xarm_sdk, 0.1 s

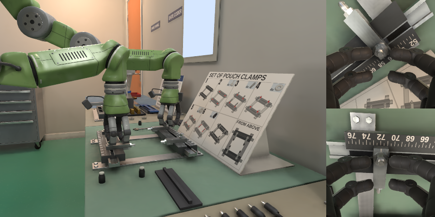R 402 -80 55, 0 0 -100, -7 100 0, 21, tips 19 -19 130, 18 19 131, -18 19 131, -18 -18 131. L 630 65 53, 0 0 -100, 66 76 0, 22, tips 18 19 130, 18 -18 131, -18 -19 131, -18 18 131. Base. Camera 323 -712 273, 33 93 -18, 94 -33 1
right.set_servo_cartesian([402.5, -80.4, 54.5, -179.8, 0.1, -175.8])
right.set_gripper_position(144)
right.move_thumb(18.6, -18.9, 130.5)
right.move_index(18.4, 18.5, 130.8)
right.move_middle(-18.4, 18.6, 130.8)
right.move_ring(-18.4, -18.3, 130.7)
left.set_servo_cartesian([630.3, 64.8, 53.3, 180.0, -0.2, 139.1])
left.set_gripper_position(145)
left.move_thumb(18.4, 19.1, 130.4)
left.move_index(18.4, -18.4, 130.5)
left.move_middle(-18.4, -18.6, 130.7)
left.move_ring(-18.4, 18.5, 130.8)
base.move(0.0, 0.0, 0.0)

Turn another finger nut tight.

right.set_servo_cartesian([400.0, -72.7, 54.8, -179.7, 0.0, -148.3])
right.set_gripper_position(148)
right.move_thumb(18.6, -18.8, 130.5)
right.move_index(18.4, 19.2, 130.7)
right.move_middle(-18.4, 18.8, 131.0)
right.move_ring(-18.4, -18.5, 130.8)
left.set_servo_cartesian([633.6, 71.8, 53.5, 179.8, 0.0, 166.9])
left.move_thumb(18.4, 19.9, 130.3)
left.move_index(18.4, -18.9, 130.4)
left.move_middle(-18.4, -18.9, 130.8)
left.move_ring(-18.4, 18.7, 130.9)
